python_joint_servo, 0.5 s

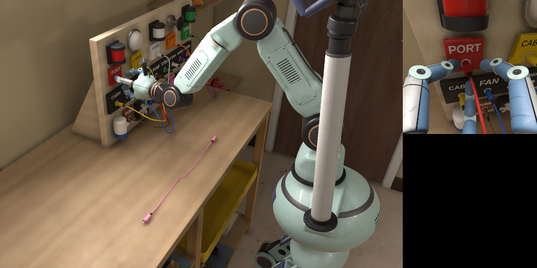R joints -12 25 116 30 -57 103, 658 42 264, 97 -21 -10, -23 -84 -49, 38, tips 0 -27 147, 23 14 146, -23 14 146. Torso joints 283. Base. Camera -103 1043 877, 34 -76 -56, -90 -44 4
arm.servo_j([-0.217, 0.443, 2.022, 0.524, -0.993, 1.798])
arm.gripper.move(0.038)
arm.move_thumb(0.000, -0.027, 0.147)
arm.move_index(0.023, 0.014, 0.146)
arm.move_middle(-0.023, 0.014, 0.146)
torso.move(0.283)
base.move(0.000, 0.000, 0.000)

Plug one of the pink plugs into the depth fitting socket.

arm.servo_j([-0.347, 0.194, 2.366, 0.623, -1.094, 1.752])
arm.gripper.move(0.027)
arm.move_thumb(0.000, -0.021, 0.146)
arm.move_index(0.018, 0.011, 0.146)
arm.move_middle(-0.019, 0.012, 0.146)
